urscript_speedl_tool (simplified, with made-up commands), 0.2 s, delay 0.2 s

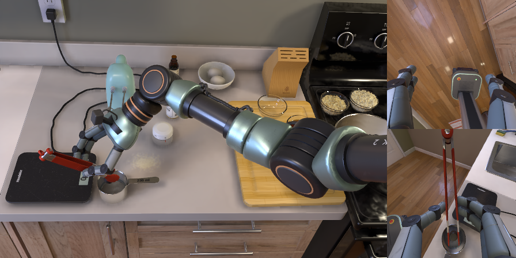R -183 679 517, -66 67 -34, -52 -8 85, 17, tips 0 -17 145, 12 17 146, -12 18 146. L -313 719 14, 0 100 0, 47 0 88, 126, tips 0 75 145, 12 -74 147, -12 -74 147. Camera 832, 5 73 68, 100 -6 0

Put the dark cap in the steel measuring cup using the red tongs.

right: speedl(in_tool([-0.066, -0.006, 0.058, 0.00, 0.00, 0.00]), a=5)
right: rq_move(250)
right: set_thumb([0.000, 0.000, 0.000])
right: set_index([0.000, 0.000, 0.000])
right: set_middle([0.000, 0.000, 0.000])
left: speedl(in_tool([0.000, 0.000, 0.000, 0.00, 0.00, 0.00]), a=5)
left: rq_move(0)
left: set_thumb([0.000, 0.000, 0.000])
left: set_index([0.000, 0.000, 0.000])
left: set_middle([0.000, 0.000, 0.000])
